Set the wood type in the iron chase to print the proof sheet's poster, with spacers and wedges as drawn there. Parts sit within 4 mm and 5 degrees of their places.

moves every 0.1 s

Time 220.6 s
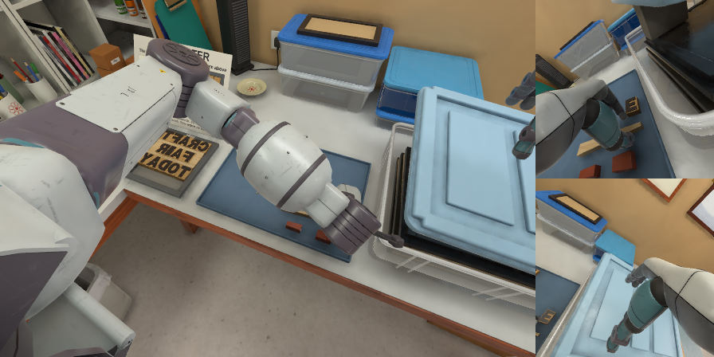C553 R608572332500600501548499588119t521486652i530630654m506630655e659565224 L554663336503599510479510403018t522469653i523416654m509446592e456574363

L500506501t500500499i500499500m500500501
L500507500t500496499i500503500m499500500
L500506500t500499500i500500501m499500500
L500506500t500501500i499500500
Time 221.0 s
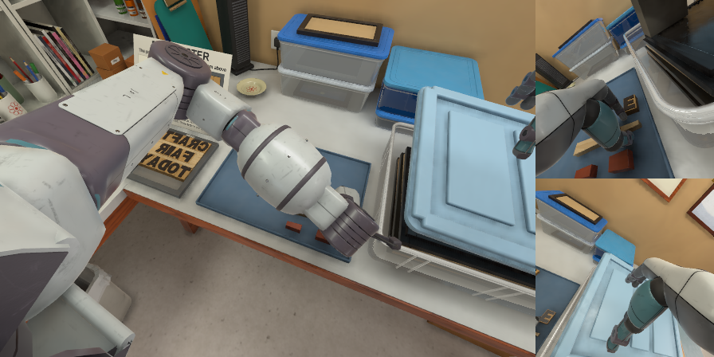C553 R608572332500600501548499588119t521486652i530630654m506630655e659565224 L554666336503599510479510403013t522465653i523419655m508446592e456576362

L500505500t500496500i500504499m500500499
L500505500t500500501i500502500m501500501
L500503500t500499500i500502500m501500500
Lt500496499i501505499m500500499
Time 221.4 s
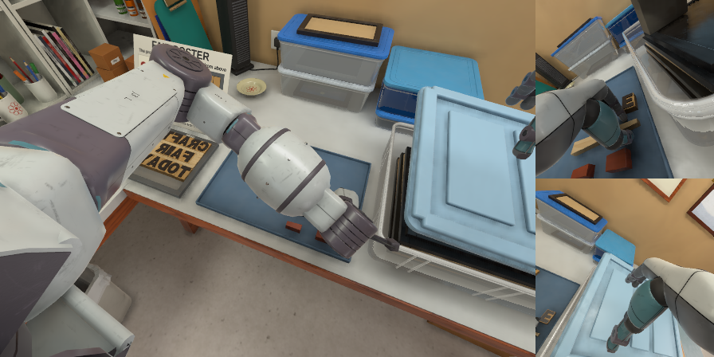C553 R608572332500600501548499588119t521486652i530630654m506630655e659565224 L554668336503599510479510403012t522465653i523420655m509446593e456577362

Lt500499500i500499500m500500501
Lm500500501
Li499498501
Lt499497500i500503500
